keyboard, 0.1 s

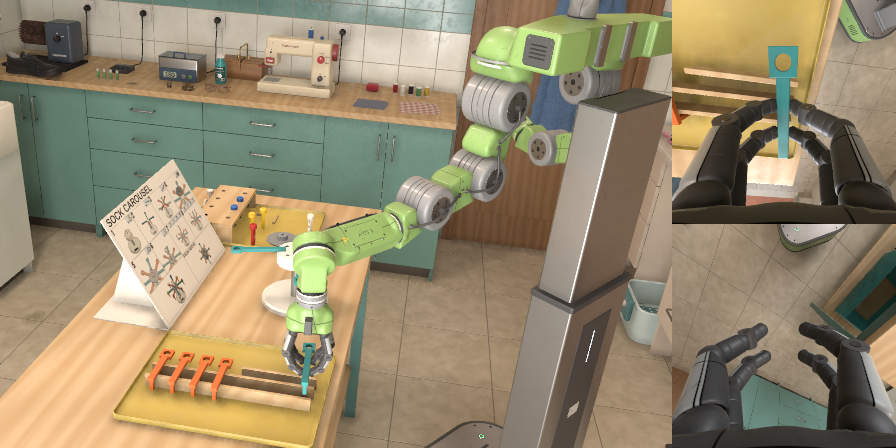R 505 756 2087, 0 100 0, -89 0 -45, 34, tips 18 -25 146, 18 25 146, -18 25 146, -18 -24 147. L -2 860 1148, 0 100 0, 100 0 -6, 7, tips 18 10 146, 18 -13 146, -18 -12 146, -18 11 146. Base. Camera 1809, 3 43 90, 100 -7 0

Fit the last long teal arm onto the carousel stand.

L> a1 r2 w3 x7
